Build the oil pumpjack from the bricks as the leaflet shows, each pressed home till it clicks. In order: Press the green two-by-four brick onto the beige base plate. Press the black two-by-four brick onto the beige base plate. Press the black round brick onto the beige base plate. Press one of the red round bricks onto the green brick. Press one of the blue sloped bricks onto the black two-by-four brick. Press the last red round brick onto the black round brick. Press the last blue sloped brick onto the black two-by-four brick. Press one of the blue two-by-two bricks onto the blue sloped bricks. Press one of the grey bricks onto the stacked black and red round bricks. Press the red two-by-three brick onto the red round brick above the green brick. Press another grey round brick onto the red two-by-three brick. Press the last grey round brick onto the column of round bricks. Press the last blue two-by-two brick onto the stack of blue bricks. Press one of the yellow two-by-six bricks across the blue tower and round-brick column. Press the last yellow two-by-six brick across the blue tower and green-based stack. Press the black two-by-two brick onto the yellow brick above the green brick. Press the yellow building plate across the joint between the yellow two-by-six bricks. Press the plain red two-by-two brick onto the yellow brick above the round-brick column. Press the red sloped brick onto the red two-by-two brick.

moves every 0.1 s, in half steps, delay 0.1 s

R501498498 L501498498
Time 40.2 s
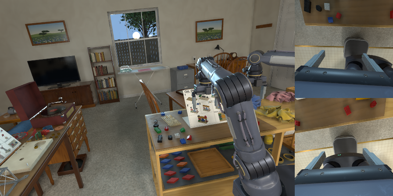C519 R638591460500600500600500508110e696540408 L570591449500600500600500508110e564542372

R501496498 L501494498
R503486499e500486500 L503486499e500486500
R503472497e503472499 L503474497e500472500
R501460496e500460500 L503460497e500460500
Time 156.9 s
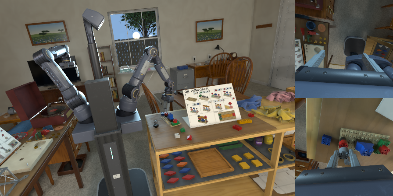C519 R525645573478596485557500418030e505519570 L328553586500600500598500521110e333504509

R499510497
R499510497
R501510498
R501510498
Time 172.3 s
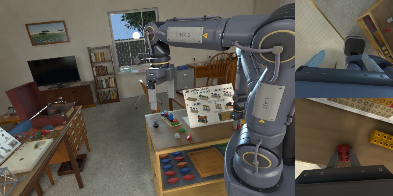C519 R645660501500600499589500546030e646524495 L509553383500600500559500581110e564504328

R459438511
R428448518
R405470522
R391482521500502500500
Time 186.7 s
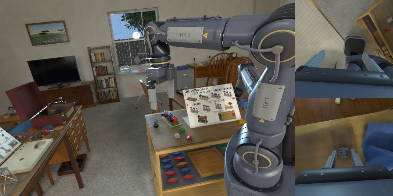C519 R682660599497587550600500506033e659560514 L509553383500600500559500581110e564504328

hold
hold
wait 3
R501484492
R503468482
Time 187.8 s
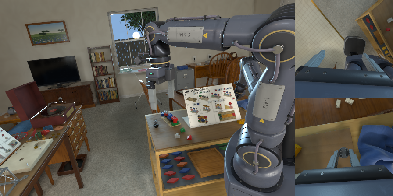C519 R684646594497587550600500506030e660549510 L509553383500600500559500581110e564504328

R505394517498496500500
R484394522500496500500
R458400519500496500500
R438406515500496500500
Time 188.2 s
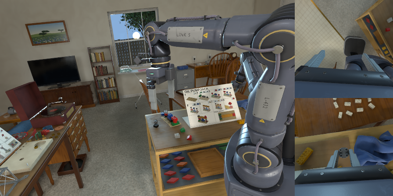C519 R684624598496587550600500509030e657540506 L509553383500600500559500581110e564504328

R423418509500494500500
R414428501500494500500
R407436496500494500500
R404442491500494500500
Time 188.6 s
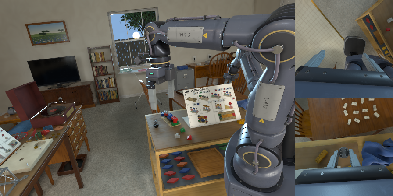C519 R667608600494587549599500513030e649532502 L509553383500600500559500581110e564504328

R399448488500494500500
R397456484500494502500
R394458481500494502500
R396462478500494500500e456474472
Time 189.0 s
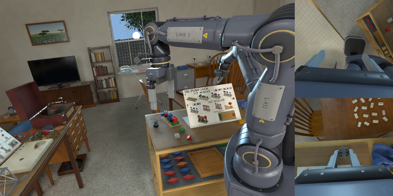C519 R645598598491587549599500517030e640524496 L509553383500600500559500581110e564504328

R393466475500494500500
R391470473500494500500
R395474471500494500500
R392478469500494500500
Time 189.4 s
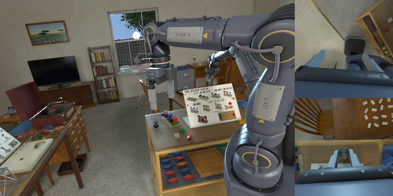C519 R622591593489587549598500521030e632519490 L509553383500600500559500581110e564504328

R394482467500494500500
R394486465500494500500
R393488463500492500500
R395492461500494500500
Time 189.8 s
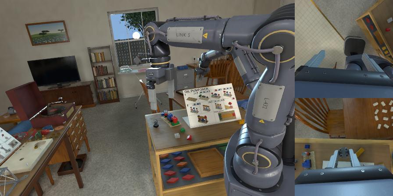C519 R599588586488587548597500526030e624516485 L509553383500600500559500581110e564504328

R394496459500494502500
R396500457500494502500
R399506454500494500500
R399510450500494500500
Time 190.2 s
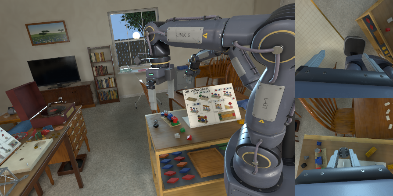C519 R577587578485587547595500530030e616515480 L509553383500600500559500581110e564504328

R404516448
R402522446500496500500e442510473
R407530443500494500500
R413536442
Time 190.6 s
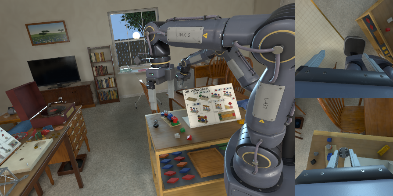C519 R556592567484587547594500533030e605516475 L509553383500600500559500581110e565504328

R422546437
R428554434
R445566433500498500500
R461576434
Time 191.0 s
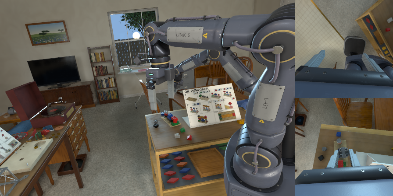C519 R539602553483587547594500534030e593520469 L509553383500600500559500581110e565504328

R477588435
R492592442500500502500
R509590451
R520588459
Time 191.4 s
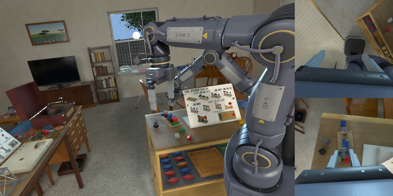C519 R535621541483587547594500535030e585524463 L509553383500600500559500581110e565504328

R521572473
R520558481
R514540490
R509524495
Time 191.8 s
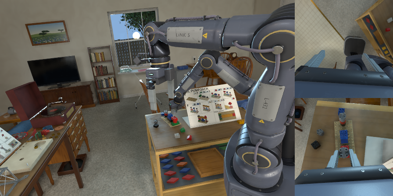C519 R538636535482587547594500535030e579528463 L509553383500600500559500581110e565504328

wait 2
R502498498
hold
R502500500
R500508500500502500500
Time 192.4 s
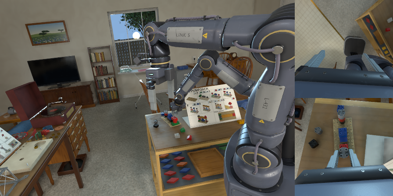C519 R539638535482587546594500535030e578530463 L509553383500600500559500581110e565504328

R500516500
R502518500
R502514500
R502512500
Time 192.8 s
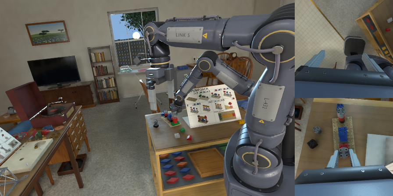C519 R539641535483587547594500534030e577532464 L509553383500600500559500581110e565504328

R502508500
R502510498
R502512498
R502518498
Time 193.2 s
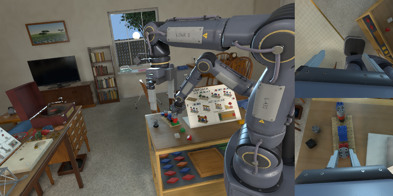C519 R539643535483587547594500534030e576533464 L509553383500600500559500581110e565504328

R502526498
hold
R502522498
hold
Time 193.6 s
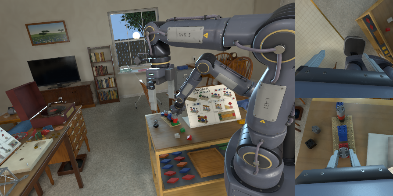C519 R539644535482586548594500534030e575534464 L509553382500600500559500581110e564504328

hold
R502510498498500500518
R502502498500500500500
R500500498
R500498498
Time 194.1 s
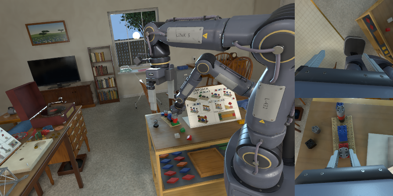C519 R539644535482586549594500534030e575534463 L509553383500600500559500581110e564504328

hold
hold
hold
hold
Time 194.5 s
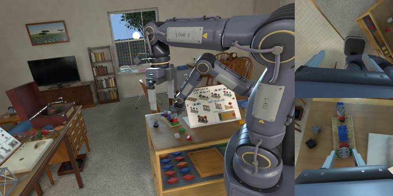C519 R539644535482586548594500534048e575534463 L509553383500600500559500581110e565504328

hold
R502498500
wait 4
R504500501
hold
hold
hold
R502486500
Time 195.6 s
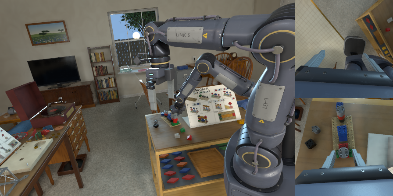C519 R539644535482586548594500534048e575534463 L509553383500600500559500581110e565504328

R504468499
R513442494496502499500
R522422488492506497500
R536416480489510496500
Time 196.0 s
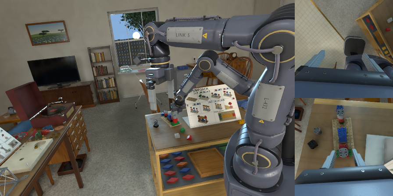C519 R540637535483586547594500533048e578529462 L509553383500600500559500581110e565504328

R548418472485512495500
R559424466479514494500
R565432465477516494500
R568440461477518494500
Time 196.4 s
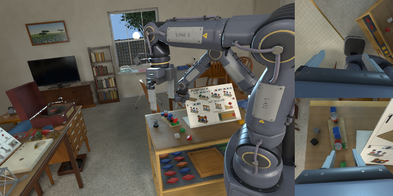C519 R549620529489592539597501525048e591516458 L509553383500600500559500581110e565504328

R572446458475518493500
R575452454474518495500
R577460455474518497500
R577466453474518497500
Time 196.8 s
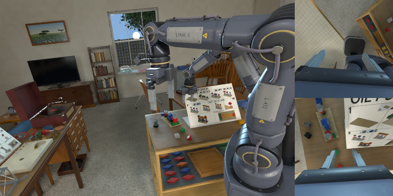C519 R564609521497597523599501513048e606508456 L509553383500600500559500581110e564504328

R582472452472518497500
R582478452472518497500
R584480452474518499500
R584484450474518499500
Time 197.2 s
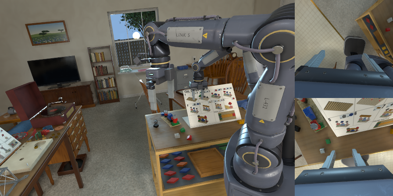C519 R580603511499600504600501500048e622503456 L509553383500600500559500581110e564504328

R586486448475518502500
R586488448477516502500
R589488447477516502500
R584490450480514500500e656540526
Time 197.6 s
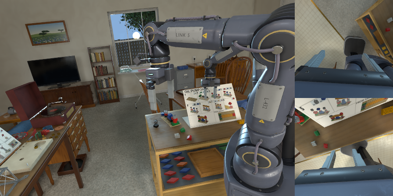C519 R598599500497599487599501487048e644502457 L509553383500600500559500581110e564504328

R579490453484512501500e656558524
R570488460490506500500e632560509
R559486468e597548493
R539490476498502500500
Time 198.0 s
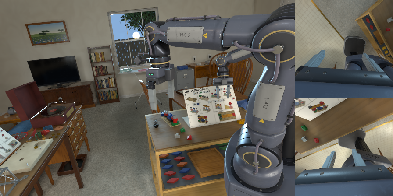C519 R614597491494597476598501479048e676512461 L509553383500600500559500581110e564504329

R523492486
hold
hold
hold
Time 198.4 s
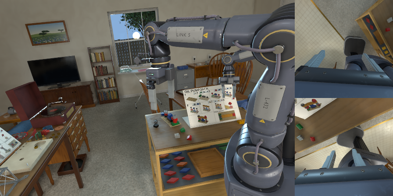C519 R620596488494597475598501478048e685517459 L509553383500600500559500581110e564504328

hold
hold
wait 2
R498500498 B501501499
B503504497
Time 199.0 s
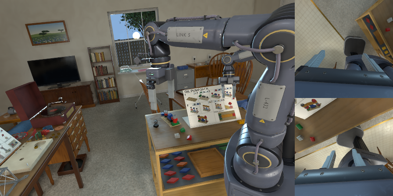C519 R620596488494597475598500478048e685517459 L509553383500600500559500581110e564504328

B505509494
R498498498 B508515491
B512520487
B515525484
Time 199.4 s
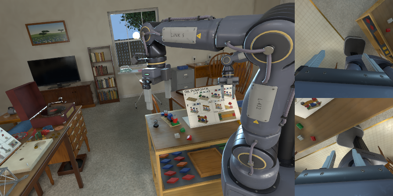C519 R617596486493597475597500476048e682517457 L505552383500600500561500580110e560504328

B518529481
B521534477
B523538474
B525541473
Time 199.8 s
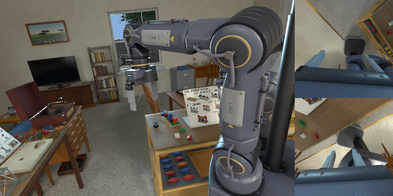C519 R609596480492597475595500470048e673517448 L490552385500600500565500576110e543504326

B528546470
B531550467
B532552465
B534554464
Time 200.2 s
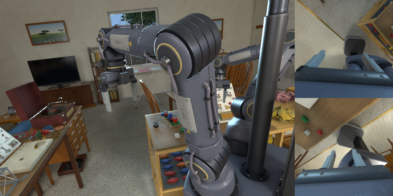C519 R596596472490597476592500462048e657517435 L469553388500600500572500569110e517504325

B536558461
B537558461
B538560460
B539561459
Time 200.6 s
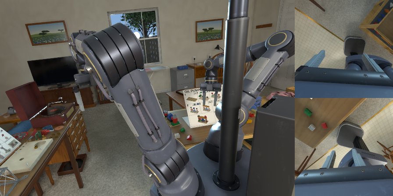C519 R578596464487597478587500451048e635517420 L442553395500600500579500561110e484504327

B540564457
B540564457
B541565457
B540563458
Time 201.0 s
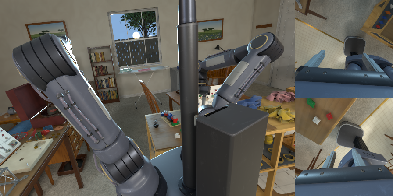C519 R559596458484597479580500441048e610517407 L415553406500600500587500550110e448504333

B540563458
B539562458
B538560459
B537559460
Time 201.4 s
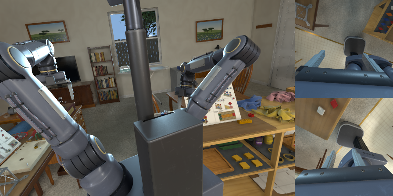C519 R539596454482597481573500431048e583517397 L390553421500600500592500539110e414504344

B536557462
B534554464
B532552465
B529548468
